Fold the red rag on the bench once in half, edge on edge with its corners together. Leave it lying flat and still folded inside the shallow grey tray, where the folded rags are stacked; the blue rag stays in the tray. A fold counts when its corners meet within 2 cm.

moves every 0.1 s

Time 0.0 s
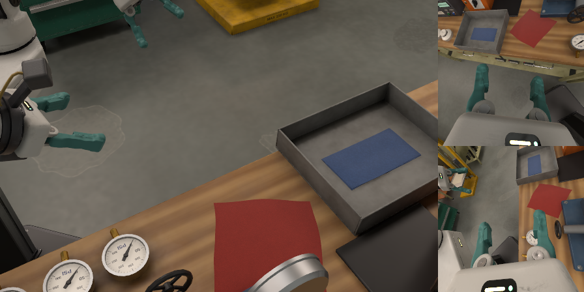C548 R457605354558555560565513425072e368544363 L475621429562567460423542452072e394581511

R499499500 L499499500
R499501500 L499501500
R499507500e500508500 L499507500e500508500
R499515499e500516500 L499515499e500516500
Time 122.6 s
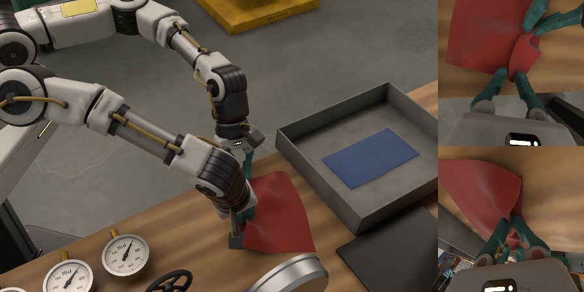C548 R514689373529593522410534473002e426617380 L512688395514586451404500472014e450638477

hold
L499499499500501500510
hold
L499499499500500499500
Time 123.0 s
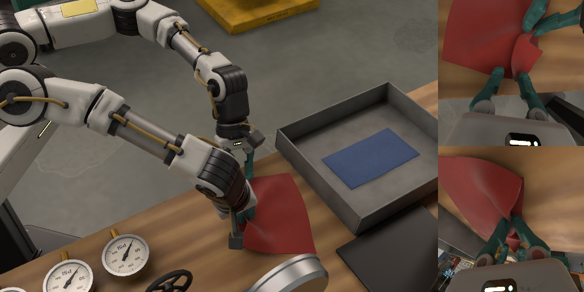C548 R514689373529593522410534473002e426617380 L512688395513586451404499473024e450638477

hold
R498500499 L499497501
L499486503
L500474506500498500500
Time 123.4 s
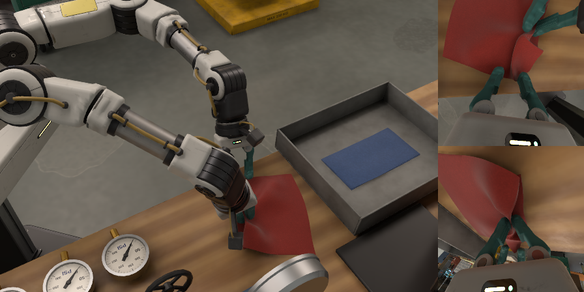C548 R514689373529593522410534473002e426616380 L512686395514586451404500472024e450637478

L502470508500492500500
L505474509499486499503
L507480508498483498500
R499499500499500500500 L509486508498482498505
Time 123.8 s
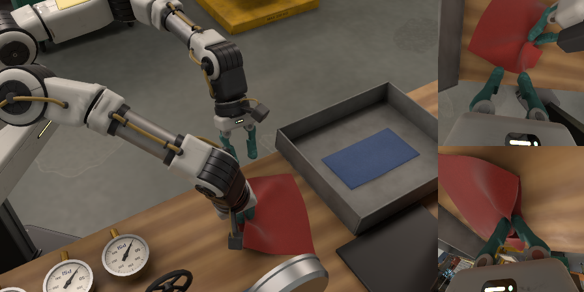C548 R514689373529593522410534472002e426616380 L514675399524585453410501456024e448630481

R499500500496501501500 L509488507498481498500
R499501499492502502500 L509489507498481498500
R499501500488504504500 L508489508498481498500
R499501500486505505500 L508489508498481498504e497489500
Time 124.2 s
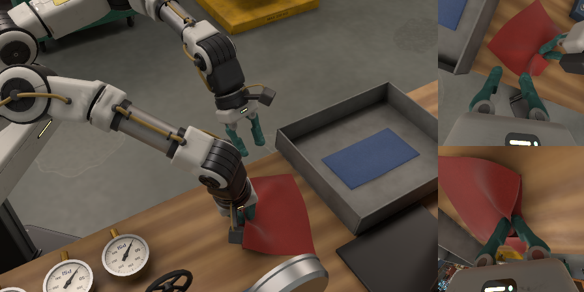C548 R514690373526596511408528472002e426619384 L518671402538583459426501433029e446624482

R499502500484505505500 L508488508499481498500
R498502499484505505500 L508489508499481498500
R498502499486504505500 L508489507498481497500
R498502499489503504510 L508489508498481497503
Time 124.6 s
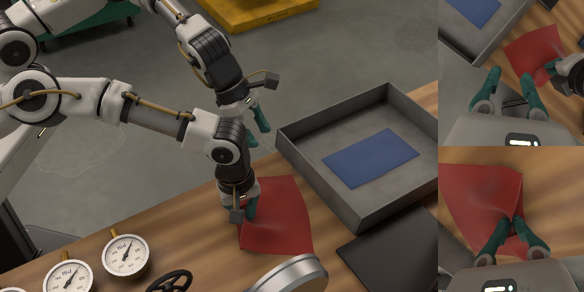C548 R514690373520598491405517473002e427626388 L522667406549581468444501417033e444618481

R495503498492502505500 L509490508498482498500
R492503497494501506523 L510492509499481498500
R490503496496500506500 L511496511500481497500
R489504496497500505523 L512499513500481496500
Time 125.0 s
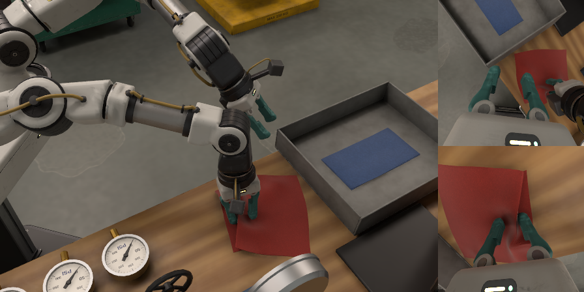C548 R512690373512597479404506474025e428629387 L527664410560578483472501404036e444613478

R489505497497500504500 L513502513501481496500
R489505497497500503514 L514502514501481496500
R490505496497500502500 L514502514501482496500
R491504496498500501500 L513502514501482495500
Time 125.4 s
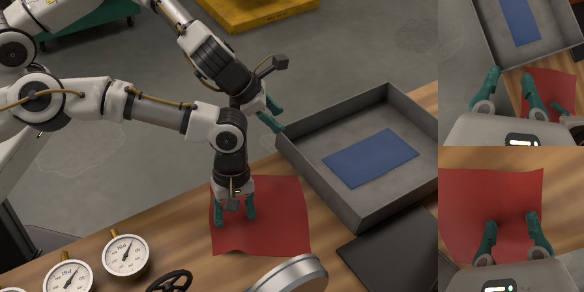C548 R508690372507596474403500474050e426629390 L533665417566575501499502400036e446613473

R493504497499500500500 L512502514501481495500
R495504498 L513502514501481496500
R494504497499499499500 L513503514501481496500
R490504495497498499500 L513503514500481496500
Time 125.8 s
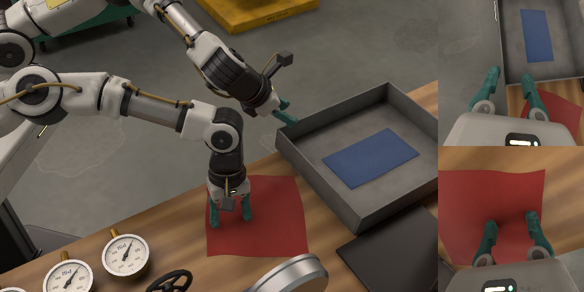C548 R507690371508596472404500473050e425627393 L539666423568571520526502403036e448614467

R485504493495497498500e488488517 L512505514500481496500
R481503492494496498500 L511509513501482496500
R479504491493495498500 L507520508501488497500
R480503491493495497500e483497524 L503529504501494498500
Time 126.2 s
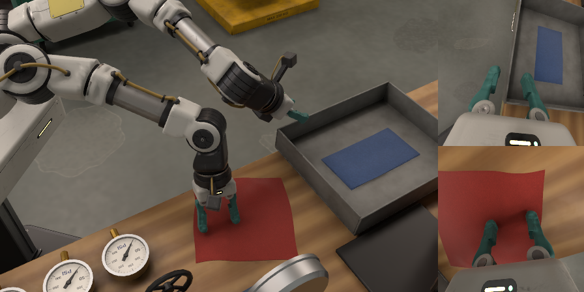C548 R500690368512593464405500468050e419621400 L544671428565567536548500412036e452619460

R482503492494496498500 L500527501
R486503494496498498500 L499520500500499500476
R491503495498499499500 L498509498500500500500
L498502499501500499464
